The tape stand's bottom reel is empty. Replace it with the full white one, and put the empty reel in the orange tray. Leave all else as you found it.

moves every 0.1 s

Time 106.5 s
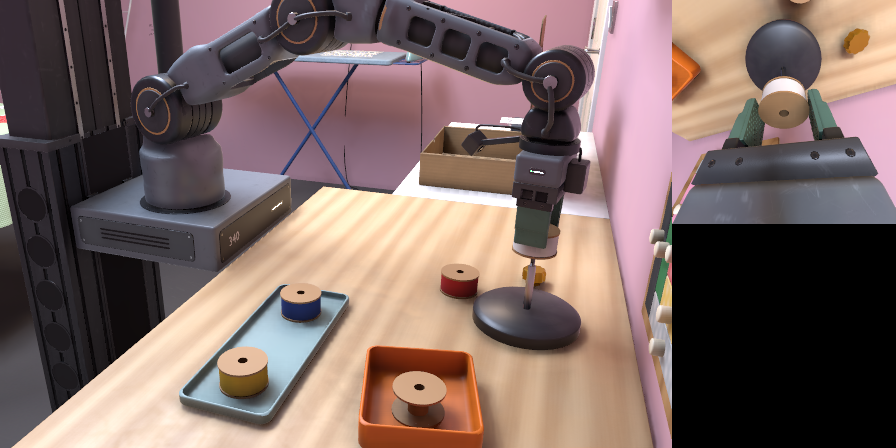C522 R564573428500600500551500586055e492510471

hold
hold
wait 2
R500509500
R500519499
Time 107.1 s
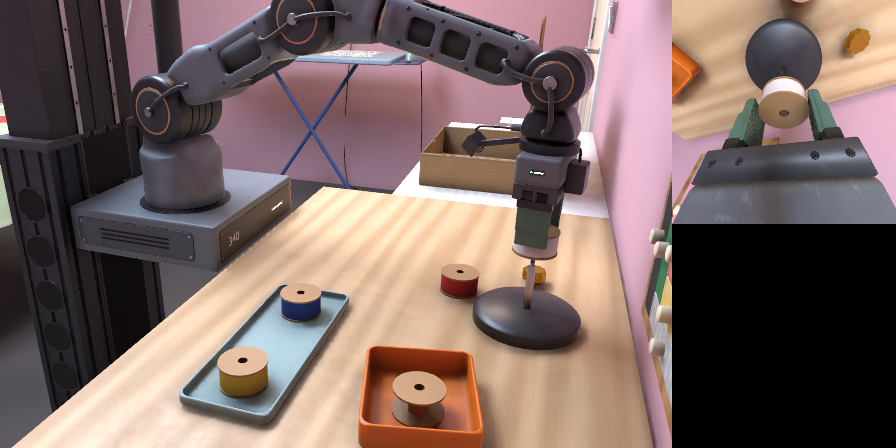C522 R564574428500600500551500586055e492510471

R500528499
R500530500
R499533501
R500533500
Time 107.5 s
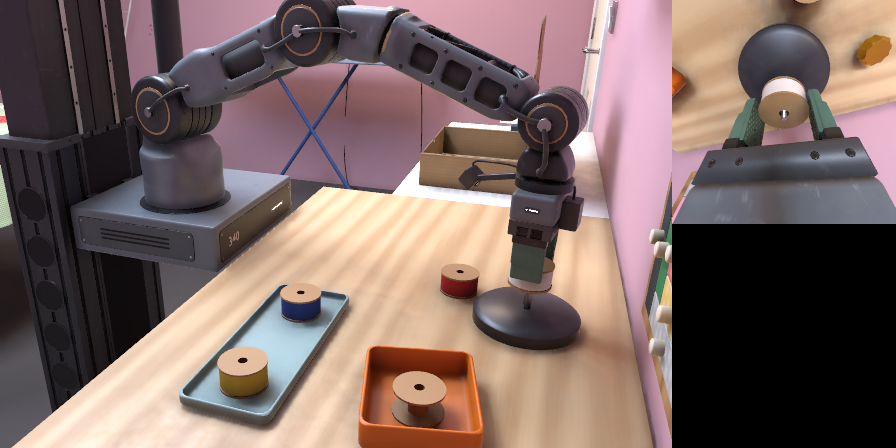C522 R564586428500600500551500586055e494514470

R500526500
R500516500
R499506500
R500502500
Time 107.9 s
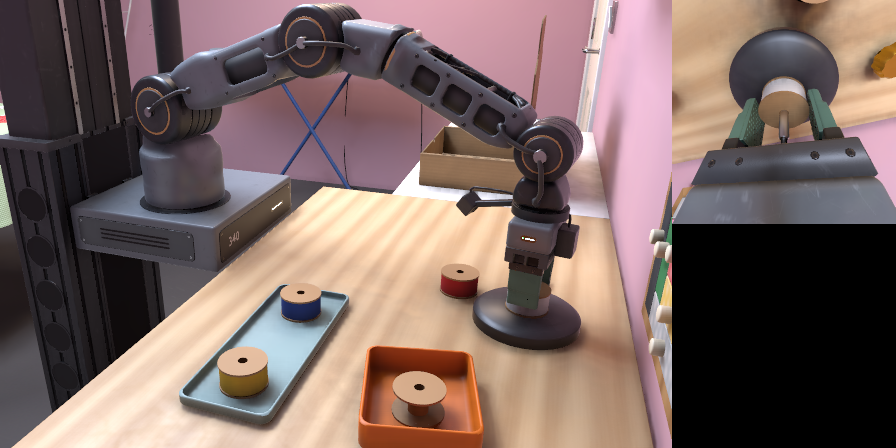C522 R564594428500600500551500586055e495517469

hold
hold
R500501500500501500517
hold
hold
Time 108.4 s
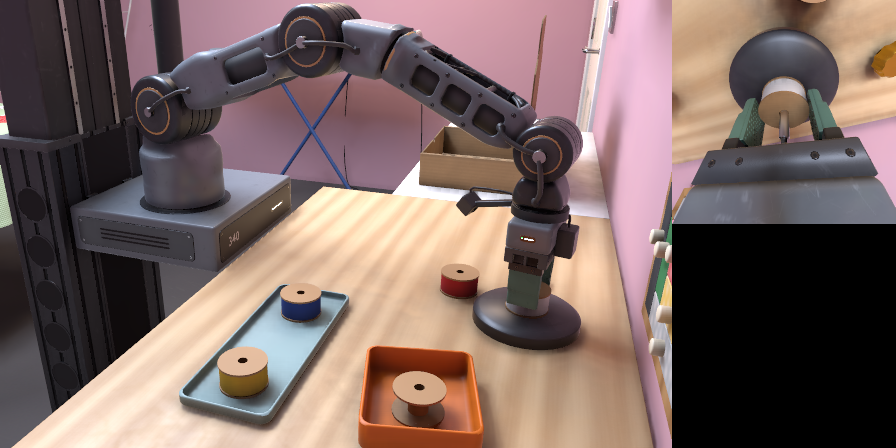C522 R564594428501600500551500586055e495517469

hold
R500501500
hold
R500493500
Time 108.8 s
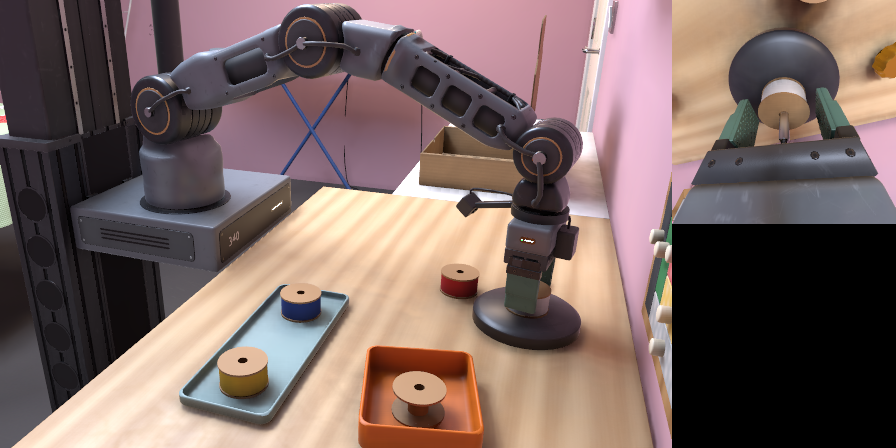C522 R564594428500600500551500586072e495517469

R500480500
R500468500
R500462500
R497467504
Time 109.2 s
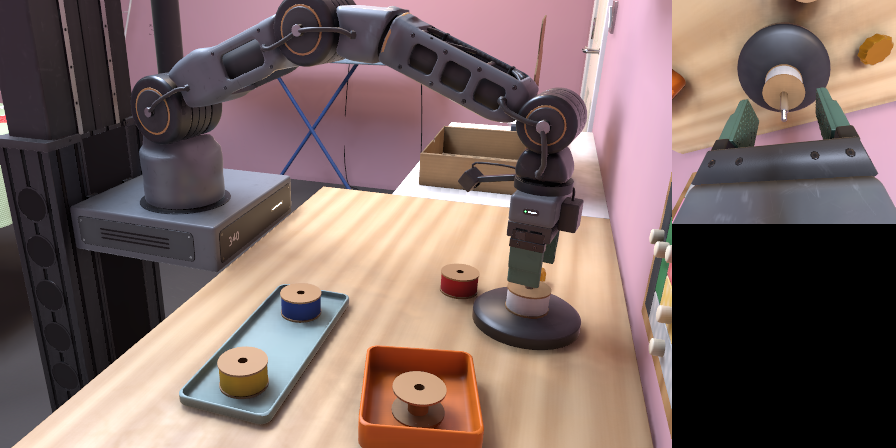C522 R564583428501600500551500586072e493513470

R491481512
R482498523
R474512532
R469520537
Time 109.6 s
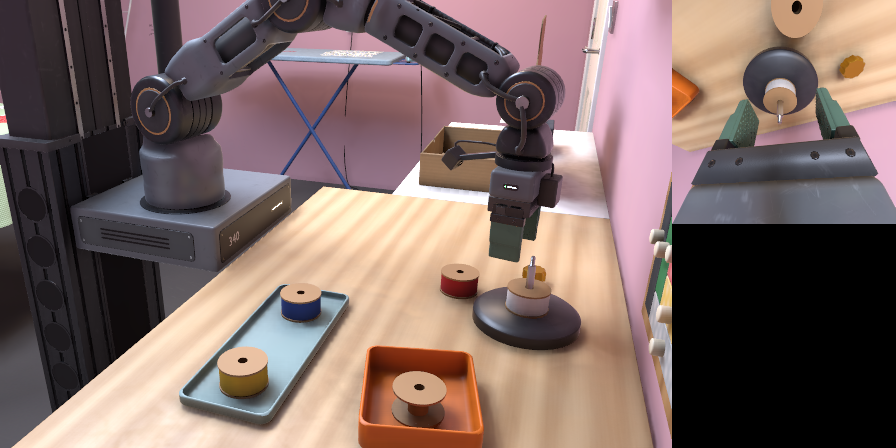C522 R557581436501600500551500586072e488501475

R469523539
R473523533
R481522522
R490516511
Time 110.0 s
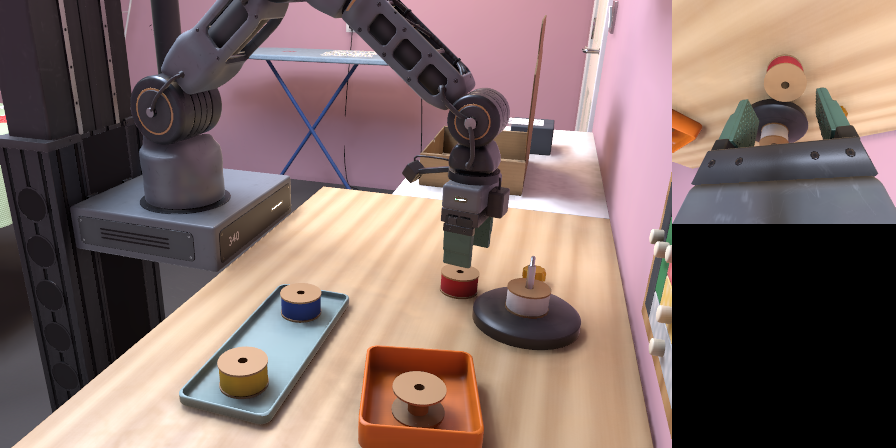C522 R547590450501600500551500586072e484493481

R496508504
R499502501
hold
hold
hold
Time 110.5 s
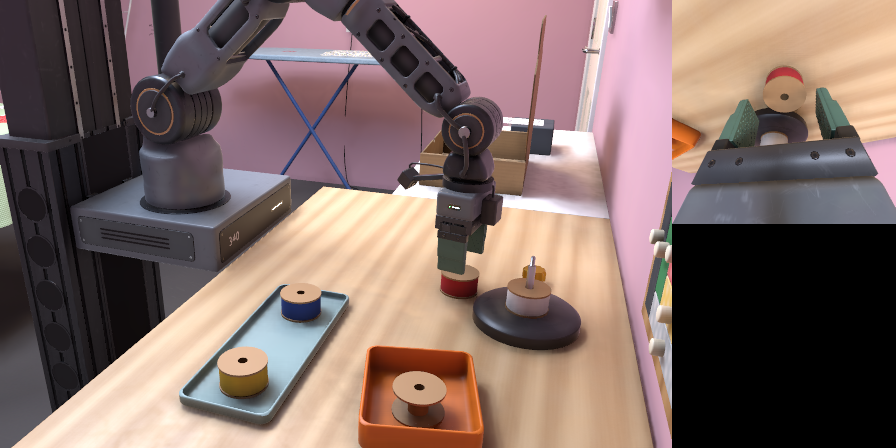C522 R546592451500600500551500586072e484493481

hold
hold
R500510501
R501519501
R501523501
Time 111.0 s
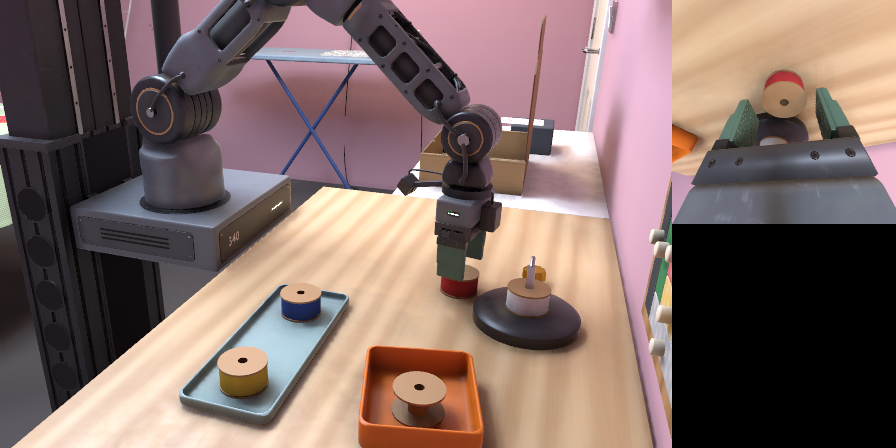C522 R546596451500600500551500586072e486495480

R500519500
R499512500
hold
hold
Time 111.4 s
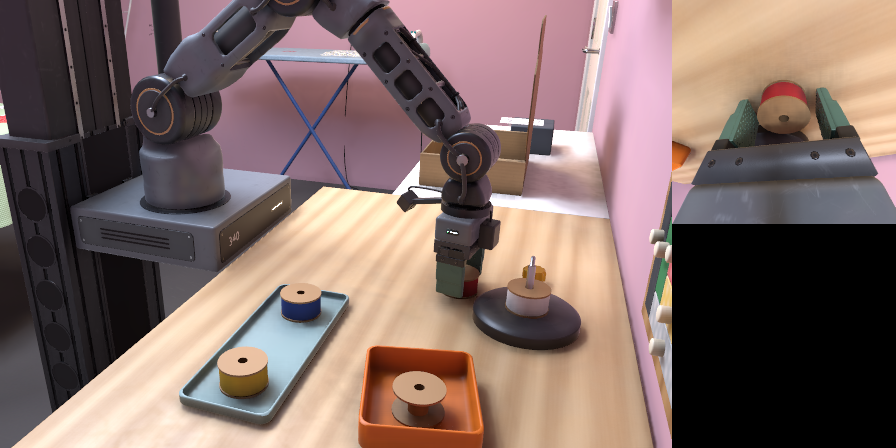C522 R546601451500600500551500586072e488498480

hold
hold
R500500500500500500480
hold
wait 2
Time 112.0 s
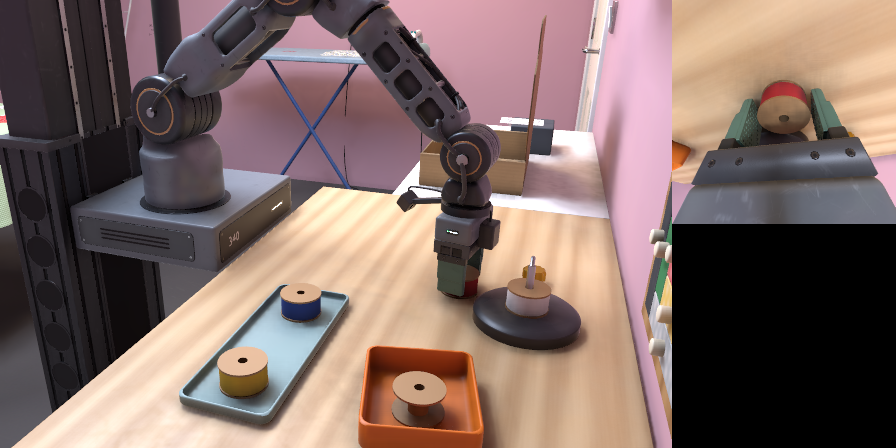C522 R546601451500600500551500586057e488498480

hold
hold
R500497500
R500491500500500500497
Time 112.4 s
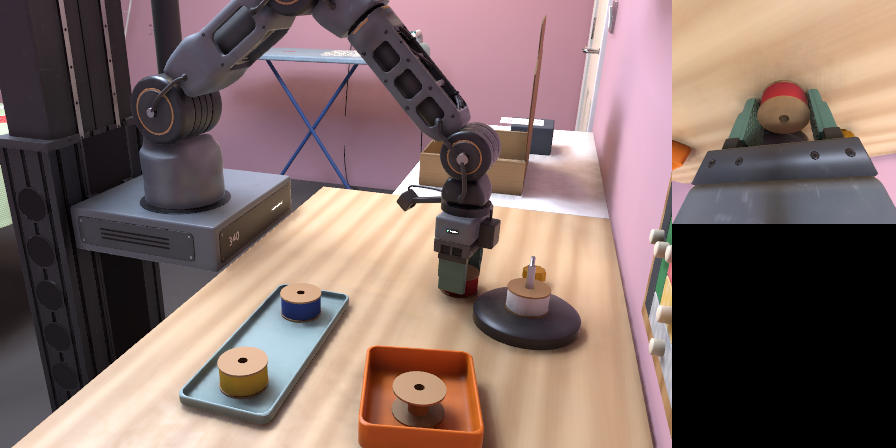C522 R546601451500600500551500586055e487498480

R502479498500500500497
R504465495500500500497
R509457489500500500497
R516456481500500500497
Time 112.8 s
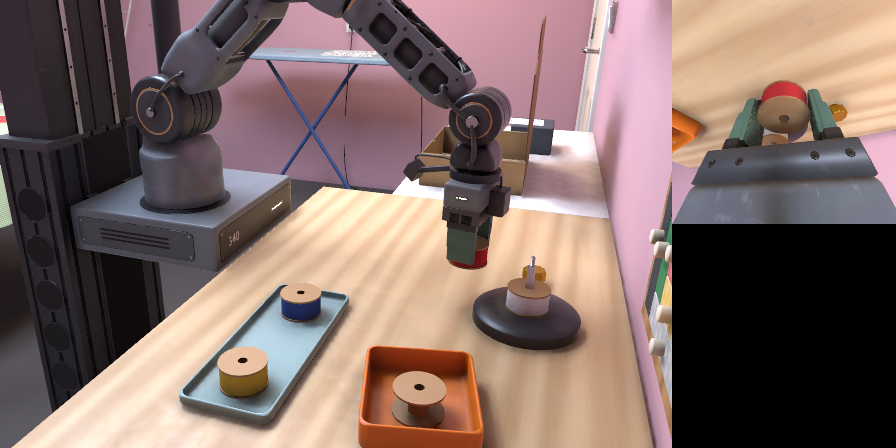C522 R549586448500600500551500586055e484493481

R522462473500500501497
R526467467500500500497
R527474466500500500497
R527480466500500500497
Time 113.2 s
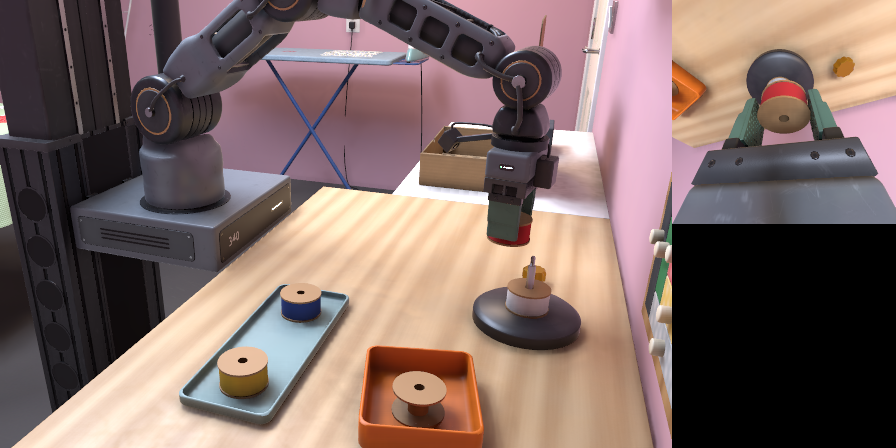C522 R559573435500600500551500586055e487499476

R522492473500499500497
R514506483500500500497
R507511492500500500497
R503507497
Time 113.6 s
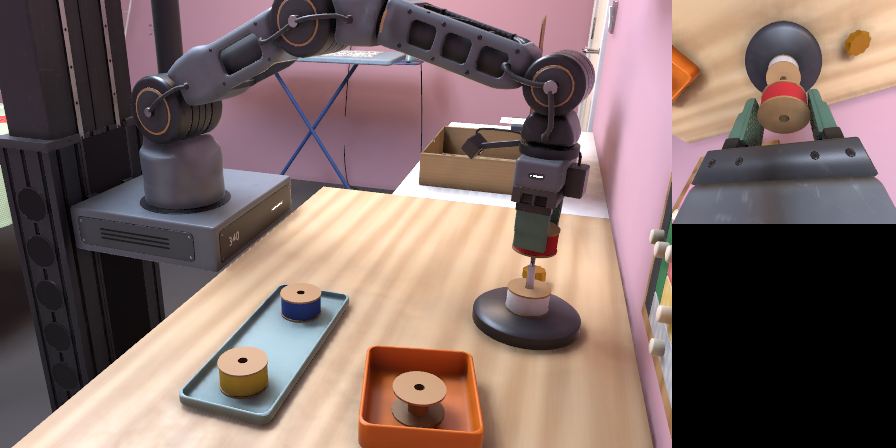C522 R564574428499600500551500586055e492510471

R501501499499500499500
hold
hold
hold
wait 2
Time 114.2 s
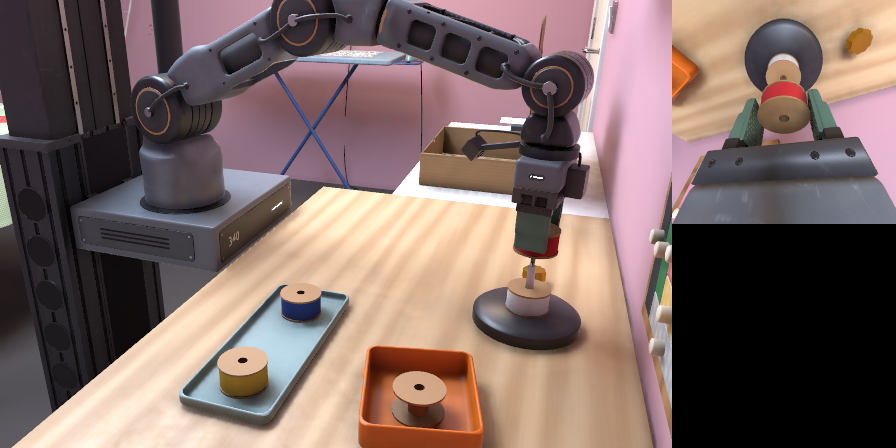C522 R564574428500600500551500586055e492510471

R499507500
R499514500
R500518500
R500518500
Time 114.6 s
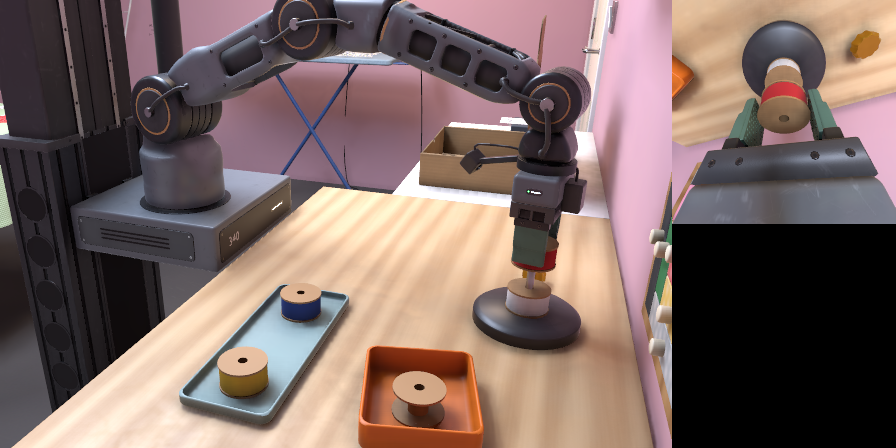C522 R564580428500600500551500586055e493511471

R500519500
R499520500
R500517500
R500512500
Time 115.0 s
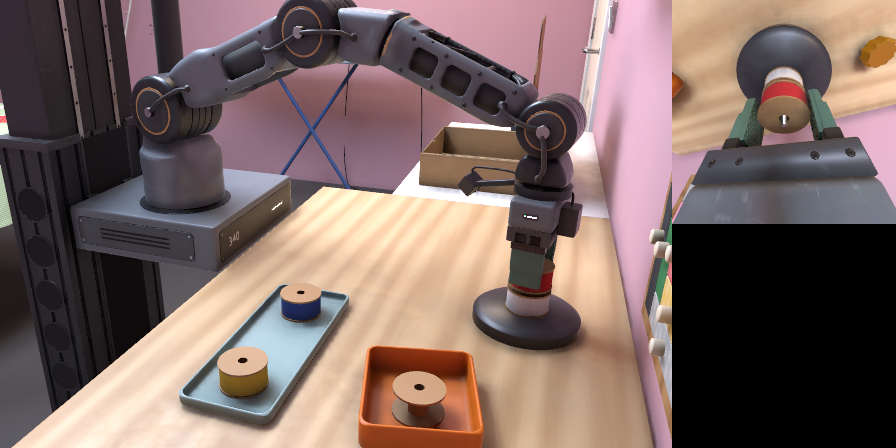C522 R564587428500600500551500586055e494514470

R500506500
hold
hold
R500502500500500500513
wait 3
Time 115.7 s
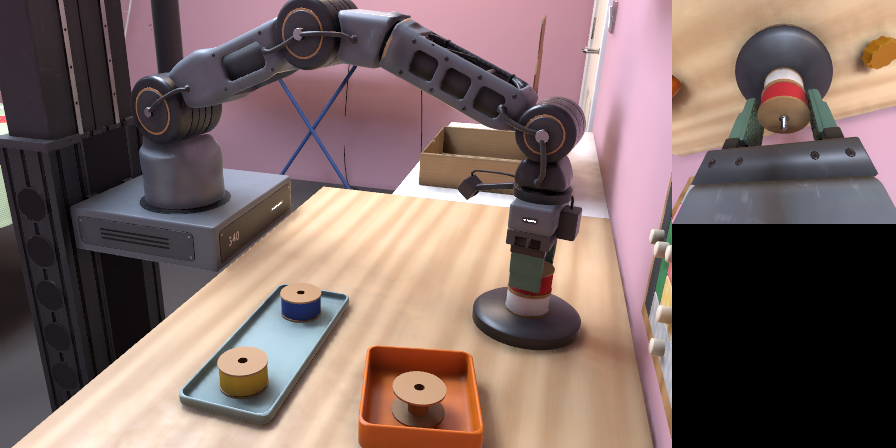C522 R564588428500600500551500586059e494515470

hold
hold
R500489500
R500472500
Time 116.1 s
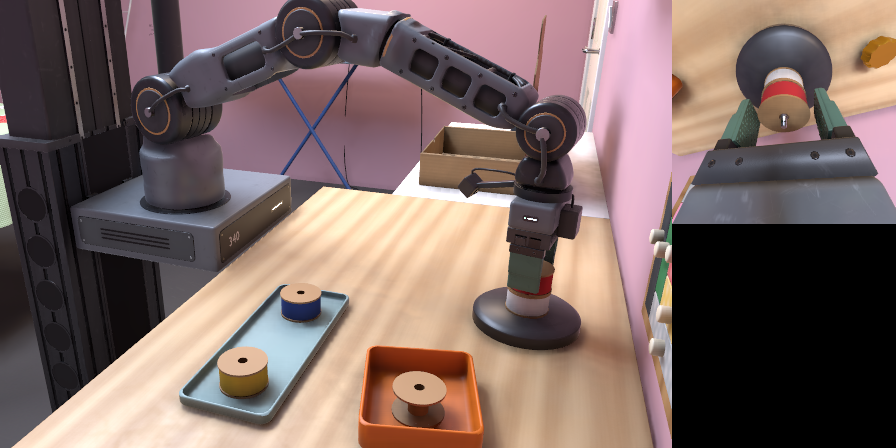C522 R564586428500600500551500586068e494514470

R501463503500504500500
R503469507500510500500
R507482516500515500500
R510493525500517500500
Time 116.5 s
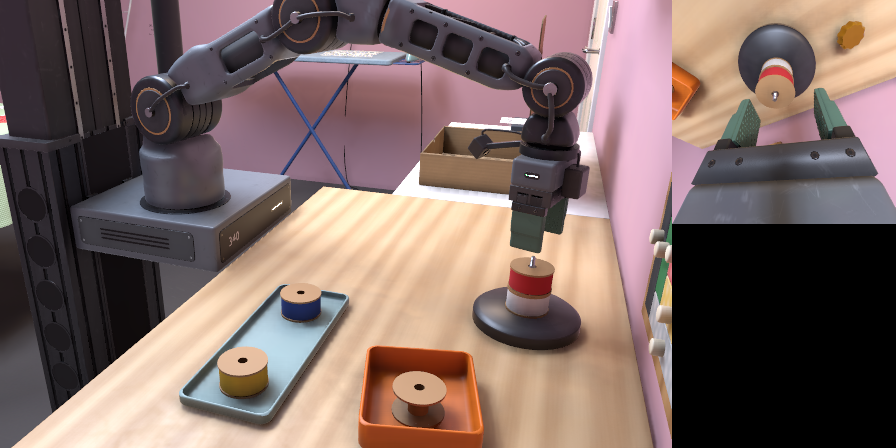C522 R566575433500600499564500577068e493510472

R513502534500518501500
R516509539500518501500
R515515540500517500500
R513519537500517500500
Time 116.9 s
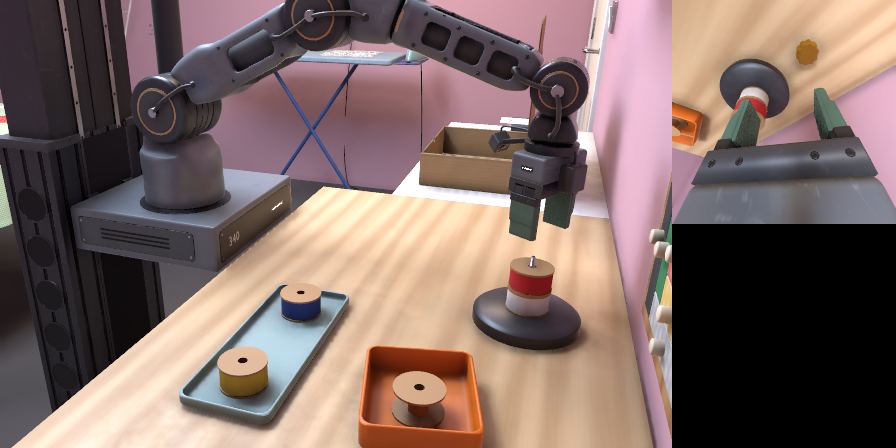C522 R572579448500600499581501559068e496509479

R511523530500517500500
R509528523501517500500
R506529514501516499500
R503526508500513499500
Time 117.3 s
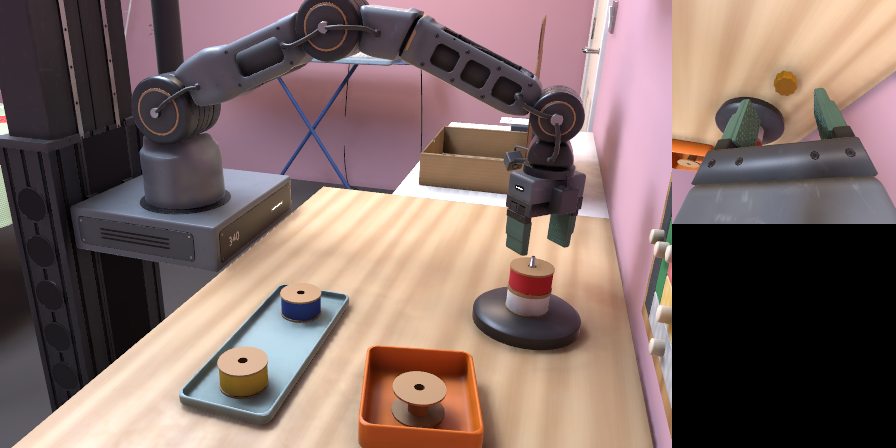C522 R575590457500600500593500538068e499513483

R501519503500508500500
R500509501500504500500
hold
hold
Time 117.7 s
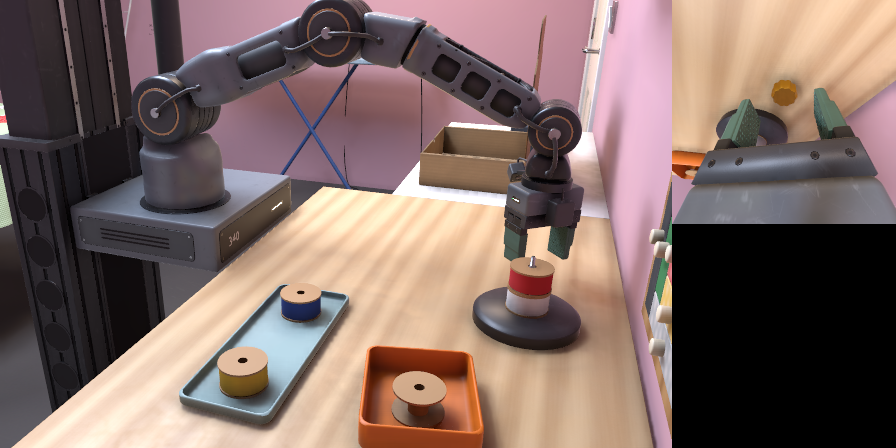C522 R576594457500600500595500533068e500515483

hold
hold
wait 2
R500509499500495500480
R501519499500492500500
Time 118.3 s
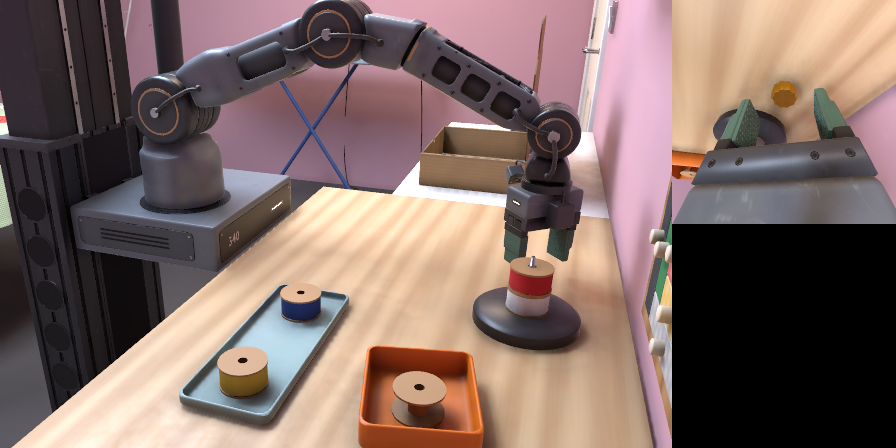C522 R576596457500600500593500537068e501516483

R501523499500494500500
R500520500
R500511500
hold
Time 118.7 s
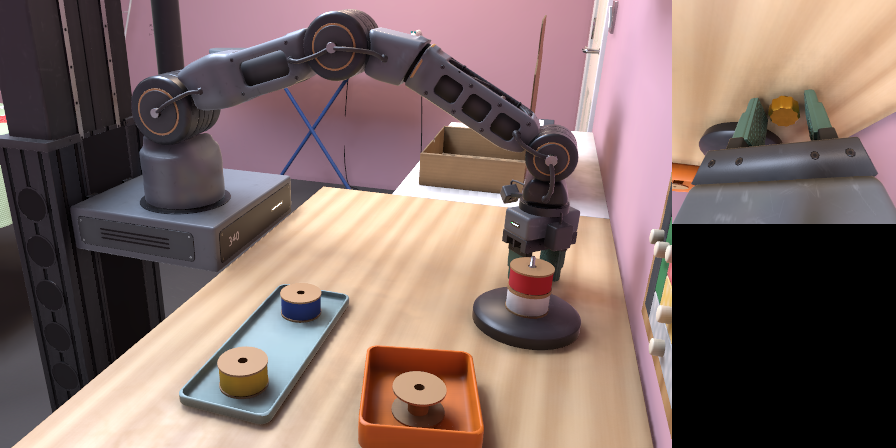C522 R576603457500600500592500540048e502520482

R500500500500500500500
hold
hold
hold
R500499500500500500478
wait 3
